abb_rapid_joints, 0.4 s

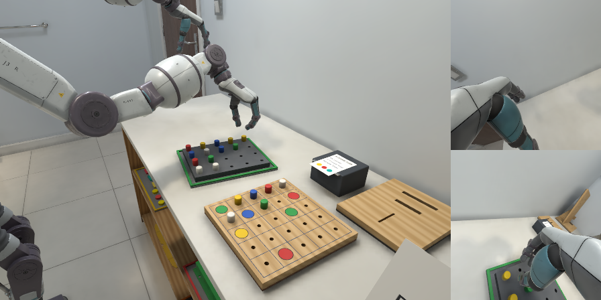R joints 50 13 -14 69 -16 -93 70, 837 -363 111, 0 0 -100, 38 -92 0, 22, tips 21 36 154, 34 79 155, 9 79 154. L joints 102 22 -95 76 59 -65 63, 879 -2 340, 0 0 -100, -100 0 0, 119, tips 22 14 152, 30 -130 154, 6 -130 154. Torso joints 548. Camera 174 -1078 512, 55 69 -47, 77 -64 -3
T_ROB_R: MoveAbsJ [50.1,13.1,-13.5,68.6,-16.3,-92.9,69.7], vmax, fine, tool0;
T_ROB_R: g_MoveTo 22.3;
T_ROB_R: Set_thumb [20.9,36.5,153.6];
T_ROB_R: Set_index [34.0,79.3,154.9];
T_ROB_R: Set_middle [8.6,79.1,154.1];
T_ROB_L: MoveAbsJ [101.7,21.8,-95.2,76.4,58.8,-65.4,63.2], vmax, fine, tool0;
T_ROB_L: g_MoveTo 119.0;
T_ROB_L: Set_thumb [21.5,13.5,151.9];
T_ROB_L: Set_index [29.9,-129.7,153.6];
T_ROB_L: Set_middle [5.8,-130.2,154.5];
Set_torso [548.5];

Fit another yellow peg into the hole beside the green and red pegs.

T_ROB_R: MoveAbsJ [50.9,11.0,-14.4,63.4,-17.0,-88.4,71.5], vmax, fine, tool0;
T_ROB_R: g_MoveTo 21.8;
T_ROB_R: Set_thumb [20.9,36.5,153.2];
T_ROB_R: Set_index [34.0,78.8,154.4];
T_ROB_R: Set_middle [8.6,79.2,154.3];
T_ROB_L: MoveAbsJ [101.7,21.8,-95.2,76.5,58.8,-65.4,63.2], vmax, fine, tool0;
